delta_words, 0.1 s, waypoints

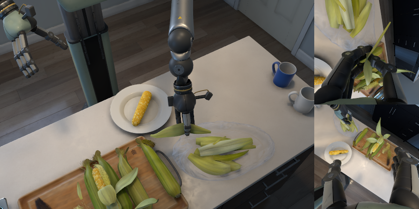R -329 602 632, 56 72 -40, -39 -19 -90, 126, tips 0 -75 145, 23 74 147, 0 74 147, -23 74 147. L 93 872 548, 11 88 -46, 6 -46 -88, 0, tips 0 9 146, 23 4 145, 0 -7 148, -23 3 144. Camera 1063, -1 80 60, 100 1 0

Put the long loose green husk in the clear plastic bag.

R left 1 tipaway 0 L right 49 down 1 away 8 ccw 2 tipleft 1t500485493i500501500m500512495r500502499
